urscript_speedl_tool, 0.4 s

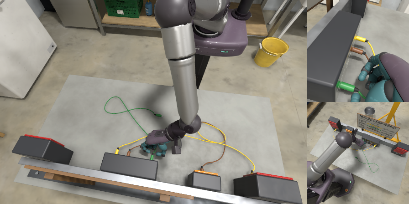R -25 720 148, -11 90 -41, -96 1 27, 13, tips 17 27 106, 18 67 108, 6 44 74, -10 41 64, -22 39 57. Base. Camera 772, -3 87 49, 100 3 0

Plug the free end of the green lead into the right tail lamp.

speedl(in_tool([-0.097, -0.130, -0.110, 0.23, 0.29, -0.41]), a=5)
rq_move(220)
set_thumb([0.000, 0.000, 0.000])
set_index([0.000, 0.000, 0.000])
set_middle([0.000, 0.000, 0.000])
set_ring([0.000, 0.000, 0.003])
set_little([0.002, 0.000, 0.004])
set_base([0.000, 0.000, 0.000])
